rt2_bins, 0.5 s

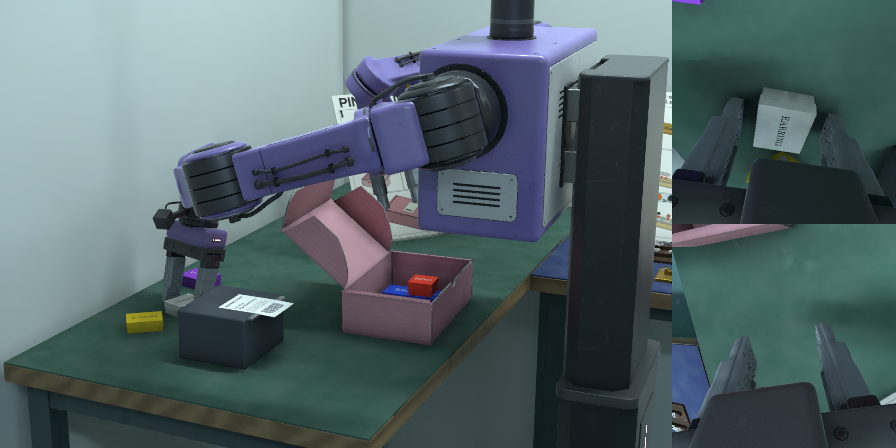R 301 -238 131, -31 14 -94, 95 6 -30, 51. L 545 85 19, 9 24 -97, -94 33 0, 64. Base. Camera -354 1536 632, 39 -88 -28, -92 -40 -1

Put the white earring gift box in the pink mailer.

0 128 128 128 128 128 128 117 127 133 153 128 128 128 160 128 128 128
